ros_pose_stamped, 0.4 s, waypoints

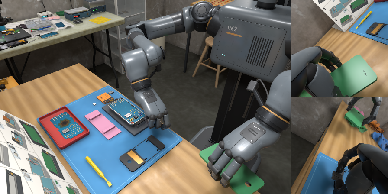R 539 -88 848, 0 2 -100, 28 96 2, 4, tips 17 31 108, 25 59 109, 6 45 63, -13 42 57. L 570 164 911, -1 1 -100, -94 34 1, 67, tips 17 -6 124, 28 -90 125, 6 -90 124, -16 -90 121. Camera 933 226 1355, -58 -54 -61, -67 74 -1
right_pose: {position: {x: 0.5391, y: -0.0883, z: 0.8478}, orientation: {x: -0.142, y: -0.990, z: -0.010, w: 0.001}}
right_gripper: {position: 0.0042}
right_thumb: {thumb_x: 0.0171, thumb_y: 0.0313, thumb_z: 0.1075}
right_index: {index_x: 0.0251, index_y: 0.0593, index_z: 0.1093}
right_middle: {middle_x: 0.0056, middle_y: 0.0447, middle_z: 0.0632}
right_ring: {ring_x: -0.0135, ring_y: 0.0421, ring_z: 0.0567}
left_pose: {position: {x: 0.5697, y: 0.1643, z: 0.9110}, orientation: {x: 0.574, y: -0.819, z: -0.004, w: 0.001}}
left_gripper: {position: 0.0675}
left_thumb: {thumb_x: 0.0171, thumb_y: -0.0061, thumb_z: 0.1236}
left_index: {index_x: 0.0275, index_y: -0.0900, index_z: 0.1245}
left_middle: {middle_x: 0.0056, middle_y: -0.0901, middle_z: 0.1244}
left_ring: {ring_x: -0.0165, ring_y: -0.0899, ring_z: 0.1207}

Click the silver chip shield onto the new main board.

right_pose: {position: {x: 0.5347, y: -0.1822, z: 0.8467}, orientation: {x: -0.138, y: -0.990, z: -0.009, w: 0.001}}
right_gripper: {position: 0.0000}
right_thumb: {thumb_x: 0.0184, thumb_y: 0.0400, thumb_z: 0.1034}
right_index: {index_x: 0.0241, index_y: 0.0506, index_z: 0.1039}
right_middle: {middle_x: 0.0056, middle_y: 0.0448, middle_z: 0.0631}
right_ring: {ring_x: -0.0133, ring_y: 0.0413, ring_z: 0.0574}
left_pose: {position: {x: 0.5698, y: 0.1641, z: 0.9111}, orientation: {x: 0.574, y: -0.819, z: -0.004, w: 0.001}}
left_gripper: {position: 0.0520}
left_thumb: {thumb_x: 0.0174, thumb_y: -0.0192, thumb_z: 0.1233}
left_index: {index_x: 0.0295, index_y: -0.0830, index_z: 0.1249}
left_middle: {middle_x: 0.0046, middle_y: -0.0861, middle_z: 0.1244}
left_ring: {ring_x: -0.0185, ring_y: -0.0886, ring_z: 0.1211}
